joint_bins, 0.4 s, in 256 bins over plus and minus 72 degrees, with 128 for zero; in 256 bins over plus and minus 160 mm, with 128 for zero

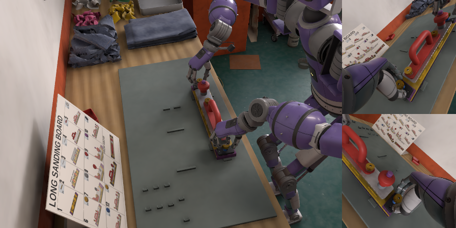R joints 113 71 -103 138 42 -60 64, 425 -186 63, -1 -1 -100, 96 28 -1, 31, tips 15 23 124, 24 69 125, 6 70 125, -10 42 58. L joints 120 71 -109 135 49 -51 51, 428 179 63, -1 1 -100, -89 45 1, 31, tips 16 -24 124, 24 -69 125, 6 -70 125, -10 -41 59. Torso joints 396. Base. Camera 695 856 915, -9 -71 -70, -98 19 -7

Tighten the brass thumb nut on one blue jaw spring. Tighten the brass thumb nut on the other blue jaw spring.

129 131 127 125 136 138 108 87 128 129 129 127 128 129 129 128 128 128 127 131 116 104 140 133 114 62 210 88 128 127 128 128 128 128 128 130 128 128 128 132 128 128 128 128
